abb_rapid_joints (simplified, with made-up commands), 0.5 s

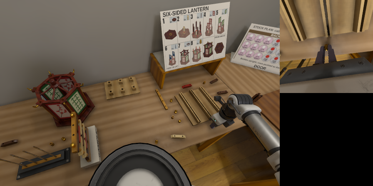R joints 104 84 -104 102 -99 78 -24, 537 -395 26, 0 0 -100, 40 -92 0, 12. Torso joints 676. Base. Head 0 52. Camera 245 0 680, 62 0 -79, 0 -100 0
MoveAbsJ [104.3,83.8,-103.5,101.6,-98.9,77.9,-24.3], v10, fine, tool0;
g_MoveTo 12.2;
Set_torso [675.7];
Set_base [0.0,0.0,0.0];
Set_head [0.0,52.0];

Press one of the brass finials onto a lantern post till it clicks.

MoveAbsJ [104.0,88.1,-99.4,110.2,-95.1,81.5,-18.2], v150, fine, tool0;
g_MoveTo 0.0;
Set_base [-0.2,-0.2,0.0];
Set_head [0.0,51.9];
